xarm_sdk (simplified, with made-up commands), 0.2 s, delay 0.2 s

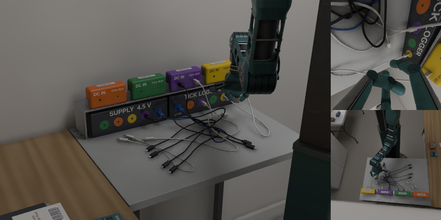R 324 -299 909, 27 -47 -84, 42 -73 54, 29, tips 0 30 107, 17 10 153, -17 10 152. Base. Camera -411 1004 1563, 57 -70 -43, -77 -63 0
arm.set_servo_cartesian([323.8, -299.3, 909.5, 147.3, -0.1, 30.3])
arm.set_gripper_position(168)
arm.move_thumb(0.0, 29.7, 106.6)
arm.move_index(17.2, 9.9, 153.0)
arm.move_middle(-16.7, 9.6, 152.5)
base.move(0.0, 0.0, 0.0)

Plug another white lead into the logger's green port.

arm.set_servo_cartesian([332.6, -300.9, 904.3, 150.6, 0.0, 20.8])
arm.set_gripper_position(171)
arm.move_index(17.0, 9.9, 153.0)
arm.move_middle(-16.8, 10.0, 152.6)
